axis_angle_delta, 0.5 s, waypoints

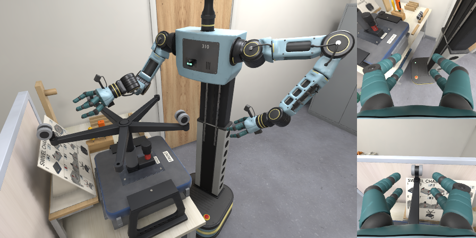R 620 -235 1258, 89 -37 -26, -38 -92 0, 61, tips 18 -39 131, 19 39 131, -19 39 131, -19 -39 131. L 146 230 1073, -5 -80 -60, -100 7 0, 59, tips 19 38 131, 19 -37 131, -19 -37 131, -19 37 131. Base. Camera 955 502 1635, -68 -51 -52, -59 80 -2

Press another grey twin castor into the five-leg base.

right position: -5.1 1.2 1.5; rotation: 0.00 0.01 1.00 2.8; gripper: 6.2; thumb: 0.0 -0.1 0.0; index: 0.0 0.0 0.0; middle: 0.0 0.0 0.0; ring: 0.0 -0.1 0.0
left position: 0.0 0.0 0.0; rotation: 0.93 -0.10 0.36 0.1; gripper: 6.0; thumb: 0.0 0.0 0.0; index: 0.0 -0.1 0.0; middle: 0.0 0.0 0.0; ring: 0.0 0.0 0.0
base: 0.0 0.0 0.0
